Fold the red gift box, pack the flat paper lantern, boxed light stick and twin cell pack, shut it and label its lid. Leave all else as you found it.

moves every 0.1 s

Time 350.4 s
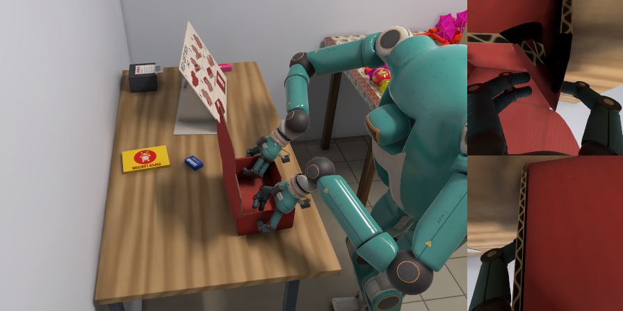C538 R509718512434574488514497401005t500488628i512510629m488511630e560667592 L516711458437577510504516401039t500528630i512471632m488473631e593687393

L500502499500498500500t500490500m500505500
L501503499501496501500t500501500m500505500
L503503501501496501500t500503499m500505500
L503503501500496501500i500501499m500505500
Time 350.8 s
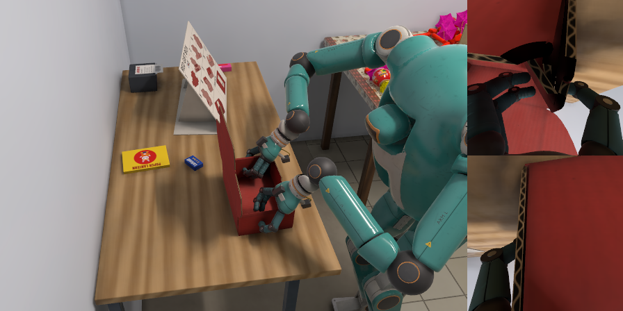C538 R509718512434574488514497401005t500488628i512510629m488511630e560667592 L517712458435576507509517402035t500528630i512472631m488480631e594688394

L502502500500496501500t500499499i500502499m500500499
L503502499501496501500t500496499i500504499m500500499
L503502499501496501500t500494498i500506498m500501498
L502503499500496501500m500502499
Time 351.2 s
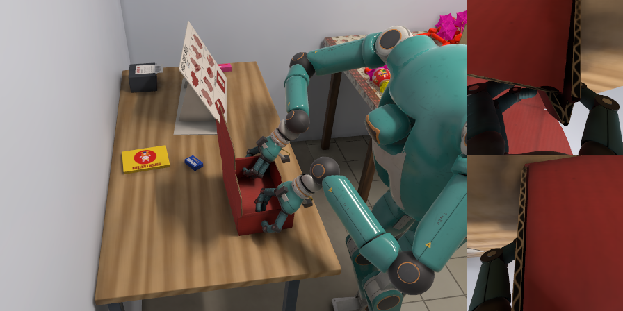C538 R509718512434574488515497401005t500488628i512510629m488511630e560667592 L518713458434575504515518403030t500524628i512473631m488481629e595690395

L502503499500496501500t500496499i500506498m500503499
L502503498501497502500
L502505496501498503500
L502506495501499503500m500503499
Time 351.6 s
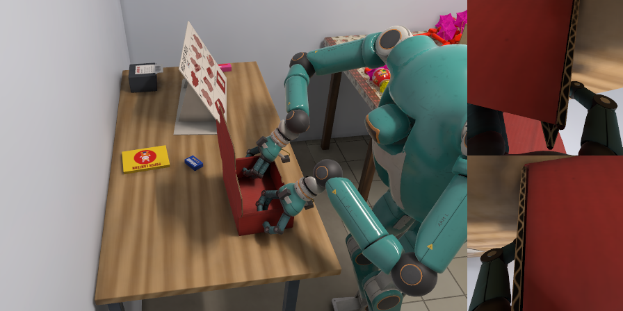C538 R509718512434574488515497401005t500488628i512510629m488511630e560667592 L519714457431572502518520404025t500521627i512477630m488481629e597692395

L501506496500499502500m500503500
L501507497498499500500t500498500i500503499m500504499
L500507498497500499500m500505499
Li500503500
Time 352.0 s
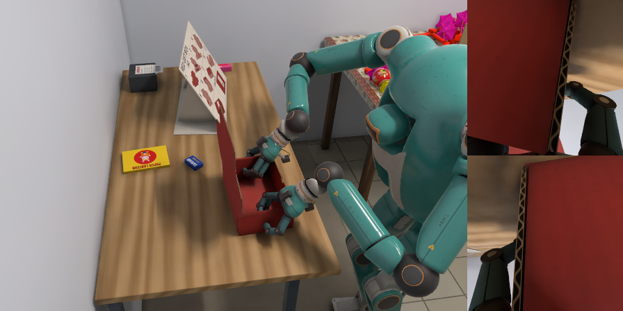C538 R509718512434574488515497401005t500489628i512510629m488511630e560667592 L519715457430572501518519403023t500519627i512477629m488481630e599693395

Li500503500
R499500500500500500500 L499501500500500500500
hold
L499500499t500498500i500504500m500505499
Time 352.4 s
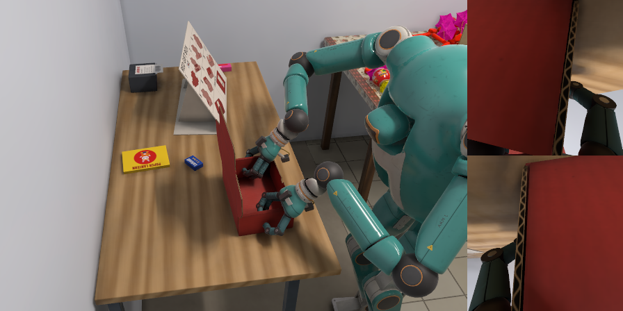C538 R509718512435575488515497401005t500489628i512510629m488511630e559666592 L519715457430572501518519403022t500519628i512479629m488482630e598693395

R500501500
Lm500505499
Lt500497499i500504499m500506499
L501504497498500499500t500496499
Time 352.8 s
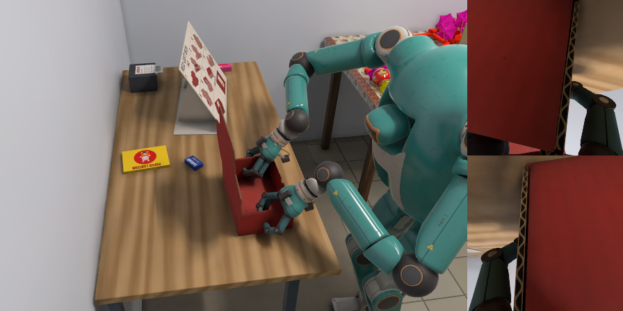C538 R509718512434574488515497401005t500489628i512510629m488511630e560667592 L519715457430572501518518403021t500519628i512480630m488483631e598693395

L502507495495500499500
L501508495494499498500
L501508497494499498500m500506498
L501508497
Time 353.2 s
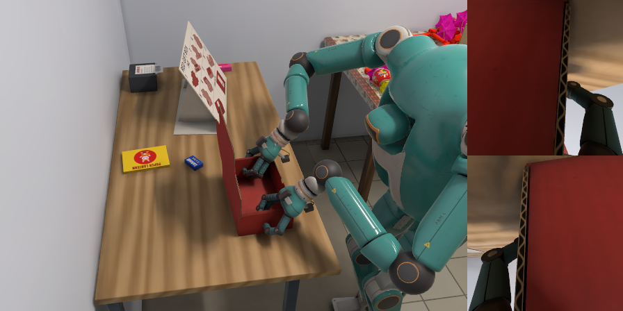C538 R509718512434574488515497401005t500489628i512510629m488511630e560667592 L519716456431572495519511402017t500516628i512481630m488484631e597692396

L501507498
Lt500501500
Li500501500m500505498
hold
L501506498499500500500t500497499i500504499m500507498
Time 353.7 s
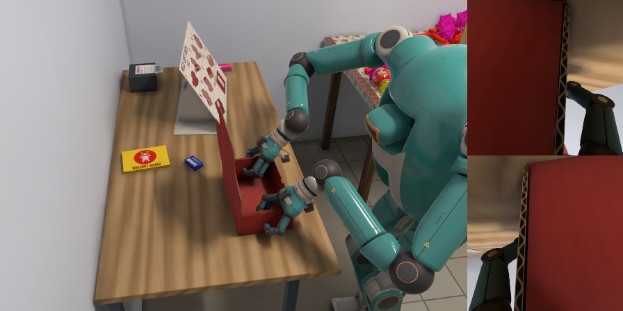C538 R509718512434574488515497401005t500489628i512510629m488511630e560667592 L519716456432573495519511402017t500517628i512481630m488484630e596692396

L501507498498500500500t500495497i500506497m500508496
hold
L501507498498499500500t500494498i500507498m500510496
L501507498
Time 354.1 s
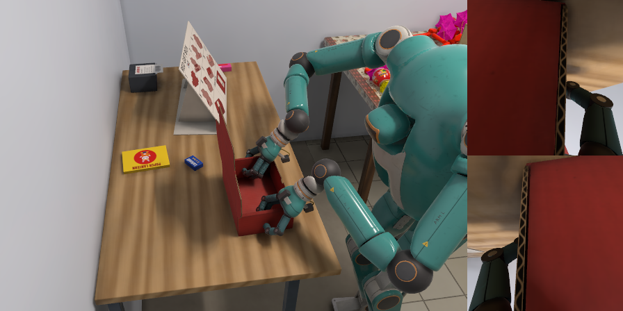C538 R509718512434574488515497401005t500489628i512510629m488511630e560667592 L519717455433574494519509402013t500515627i512484629m488485630e596692397

L501507498498500501500
L500508499t500494498m500510496
L500509499498500501500i500506498
L501509499498500501500t500494498
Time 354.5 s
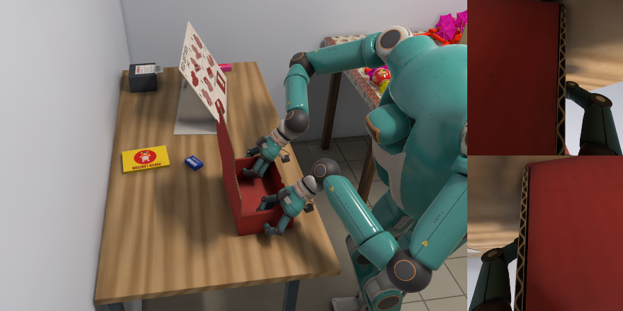C538 R509718512434574488515497401005t500489628i512510629m488511630e560667592 L519717455433574492519507402010t500514627i512486629m488487630e595692397

L501510499498500501500t500493497m500510496
L500511499498500501500
L500512499497500501500
L501513499i500505498
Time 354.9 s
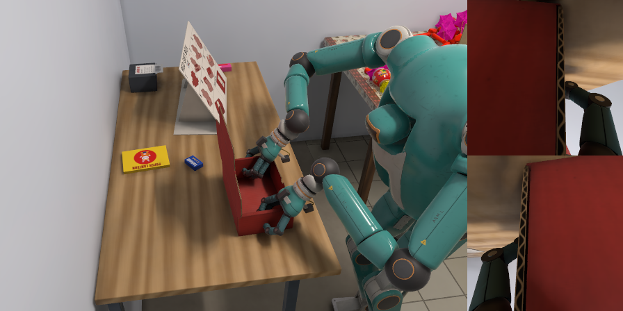C538 R509718512434574488515497401005t500489628i512510629m488511630e560667592 L519717455434574490519504402007t500513627i512488629m488489630e594691398

L501514499498500501500
L500515499498500501500
L500515499497500502500t500493498i500503499m500508497
L500516499
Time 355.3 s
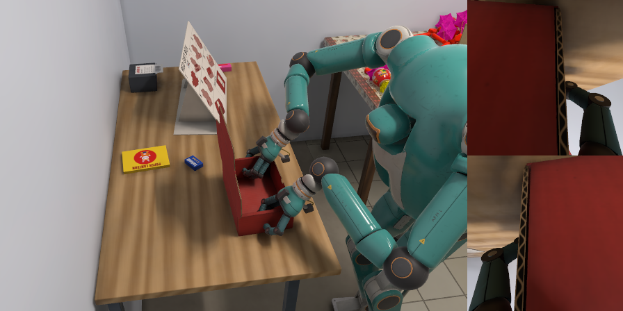C538 R509718512434574488515497401005t500489628i512510629m488511630e560667592 L519718455435575489519502402005t500512627i512490628m488490630e594691399

L500517499498500502500
L500517499
L500517499498500503500
hold
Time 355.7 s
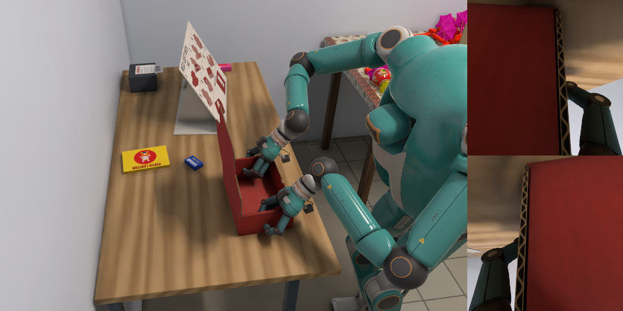C538 R509718512434574488515497401004t500489628i512510629m488511630e560667592 L519718455435575488519501402005t500512627i512490629m488490630e594691399

R499501500500500500500 L499501500500500500500
L499501500500500501500
Lt500492497i500505498m500510496
R499501500
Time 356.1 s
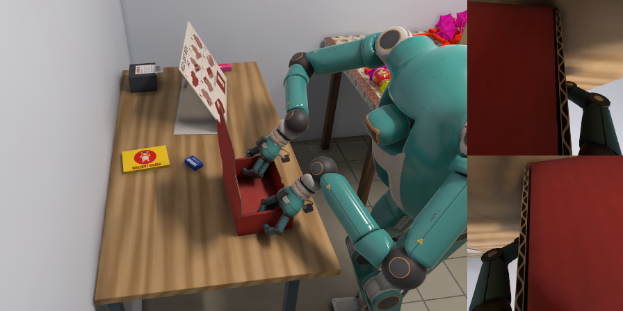C538 R509718512435575489515498401004t500489628i512510629m488511630e559667592 L519718455435575488519501402004t500511628i512489629m488490631e593691399

hold
hold
R493500498 L494502499499500503500
R487500496 L487502497499501503500
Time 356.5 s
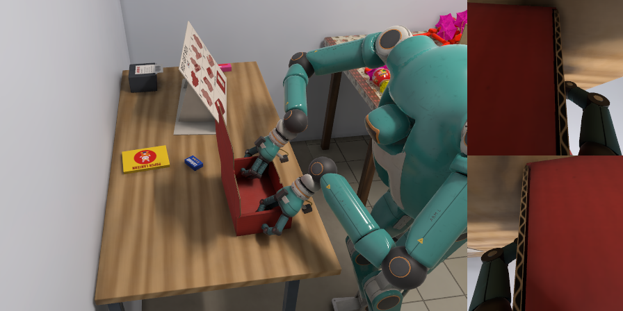C538 R507718512434574488515498401005t500489628i512510629m488511630e559666591 L518717455434574487519500402004t500511628i512489629m488490631e593691399

R483500495500501500500 L481502495
R481501494 L478502494
R478501494 L476503493500501501500
R476501494500501500500 L474503493
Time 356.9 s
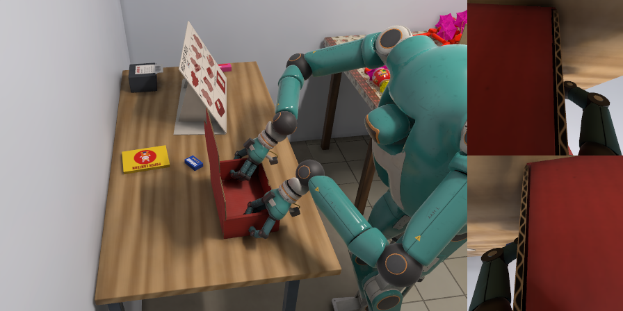C538 R498718509434575489514498401005t500489628i512510629m488511630e556666588 L508717452434574488518500402004t500511628i512489629m488490632e590688399

R475501493 L472502493
R474501493500501500500 L471503492500501501500
R474501493499502500500 L470503492
R473500492 L470502491500501502500
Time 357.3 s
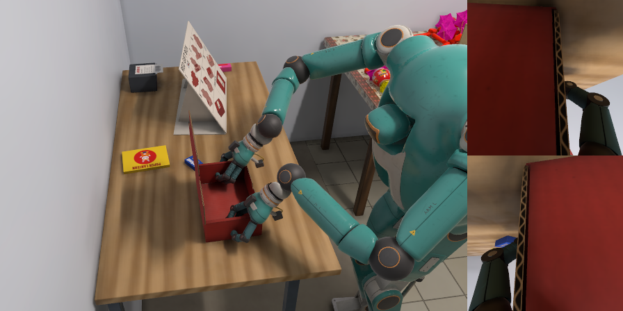C538 R486717506434575490512497401005t500489628i512510629m488511630e553665581 L496717449434574489517500401004t500511628i512489630m488490632e585685400

R473501493500501500500 L470502491
R474501493 L471503492499501501500
R475501493500501500500 L472503492
R476501493 L473502492500501501500
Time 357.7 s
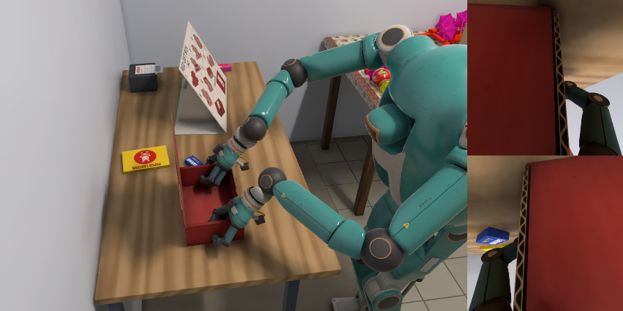C538 R475718503434575491511497401005t500489628i512510629m488511630e550664574 L484717445434574490515500401004t500511628i512489630m488490632e580681403

R478501494500501501500 L475503493500501502500
R479500495 L477502493500501502500
R482500495500501500500 L480502494
R486501497 L483503495
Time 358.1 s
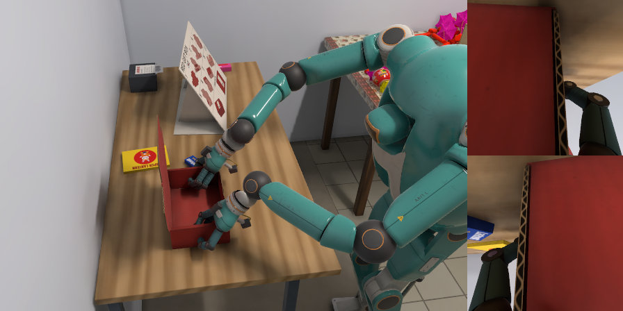C538 R467717500434575491510497401004t500489628i512510629m488511630e548663566 L475717443433574491514500401004t500511628i512489630m488490632e575677406

R492501498 L490502497
hold
hold
L500500500500500500500
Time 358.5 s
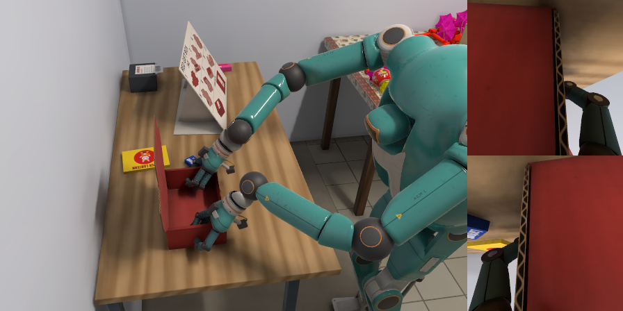C538 R465718500434575491510497401004t500489628i512510629m488511630e547663565 L473717443433574491514500401004t500511628i512489630m488490632e574676407

Lm500510494
hold
hold
Rt500507496m500493496 Lt500494497i500504498m500509495
Rt500503499i500497499m500497499 L499502500500500501500t500497499i500502499m500504498
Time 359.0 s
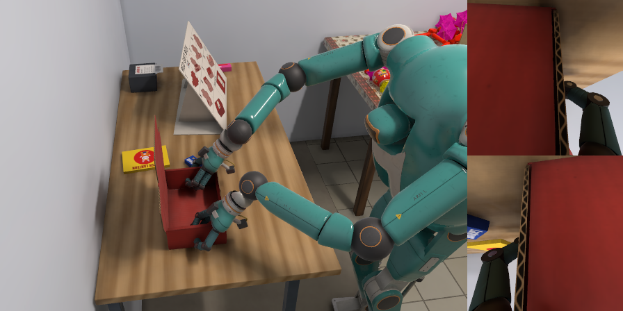C538 R465718500434575491510497401005t500489628i512510629m488511630e547663565 L473717443434574491514500401004t500511628i512489630m488490632e574676406

Rt500499500i500501500m500501500 L499503499500500502500t500501500i500499500m500499500
Rt500498500i500502500m500502500 Lt500502500i500498500m500498500
Rt500497500i500503500m500503500 Lt500503500i500497500m500497500
Rt500496500i500504500m500504500 Lt500504500i500496499m500496499
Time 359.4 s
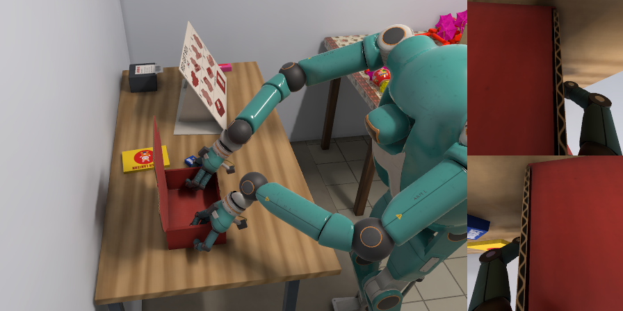C538 R465718500434575491510497401010t500486629i512513630m488514630e547663565 L473717443433574491514501401010t500514628i512486630m488487632e574676406

Rt500489501i500511500m500510500 Lt500511502i500490500m500488499
R500500500t500483501i500516501m500516500 Lt500517501i500484501m500482499
Ri500514501 Lm500486500
hold
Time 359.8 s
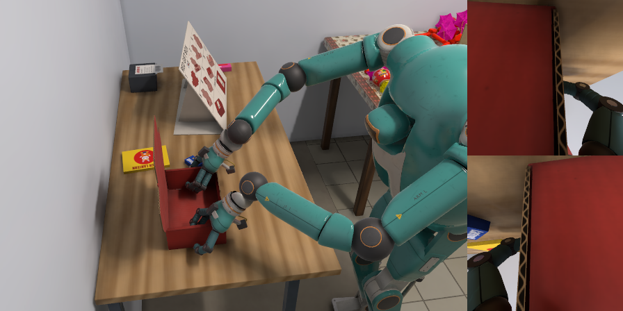C538 R466718500434575492510497401041t500470630i512528631m488529631e547663565 L473717442433574491514501401041t500530629i512472631m488471631e574676406

Lm500497499
hold
R500500500 L501502500i500499500
R501498500 L501500500
R501496500 L502498500
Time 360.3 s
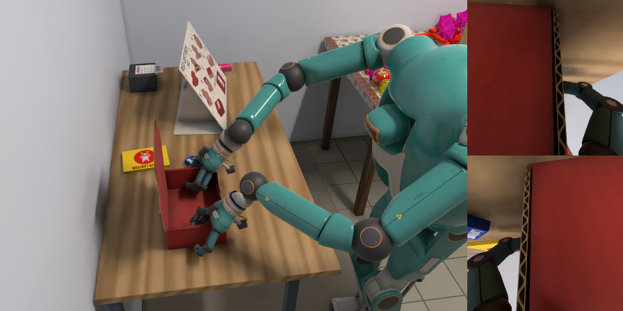C538 R466717500434575492510497401045t500468630i512530631m488530631e547663565 L473717442433574491514501401045t500532629i512470631m488469630e574676406

R501492500 L502494500
R502487500 L502489500
R502475500501499498500 L503476500500500499500
R503462501502498495500 L505464499500500496500
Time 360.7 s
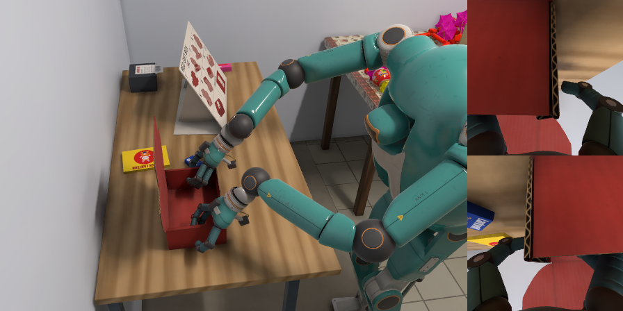C538 R467711500435575491511498401045t500468630i512530631m488530631e546660567 L474711442433574491514500401045t500532629i512470631m488469630e574675404

R505453507501496490500 L511455493502501492500
R509451515500495485500 L517453485505502487500
R517455523499495483500 L526458480506503484500
R527464530499495481500 L535467478506504483500
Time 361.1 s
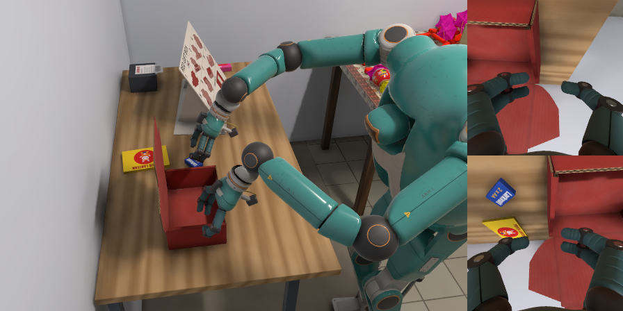C538 R471690506450586488517496402045t500468630i512530631m488530631e544647573 L482692437446584497511504401045t500532629i512470631m488469630e572665397

R538477530500495483500 L544479482505504485500
R548486526501495487500 L552488487503505487500
R555494523502496489500e514492535 L558494491501506488500
R557496522502496490500 L559496493500506490500e521493470
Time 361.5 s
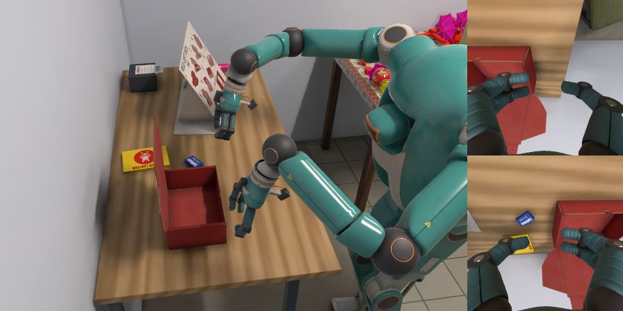C538 R492683518469594486523493403045t500468630i512530631m488530631e549641588 L504685431463593505504507400045t500532629i512470631m488469630e579663386

R558498522503496490500 L559497494500505490500e524477463
R558498521503495490500 L559498494500505490500e525468463
R558498521503495490500 L560498494500506490500e526474469
R557500520503496490500 L559499494500505489500e526477473
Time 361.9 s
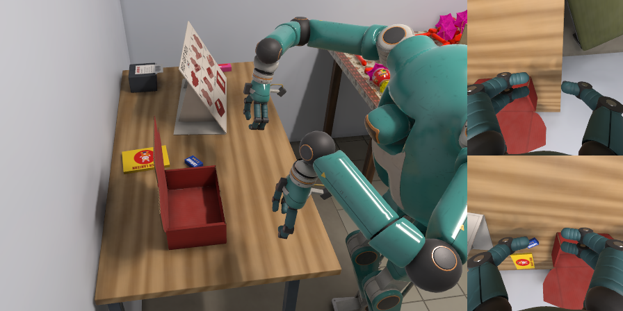C538 R517682527483598488529494405045t500468630i512530631m488530631e556638601 L530684428475597506496505400045t500532629i512470631m488469630e590653371

R539499514502497493500 L540499496500503492500e518482483
R516500506 L516500498e507492494
L502501500501501498500
L499501500
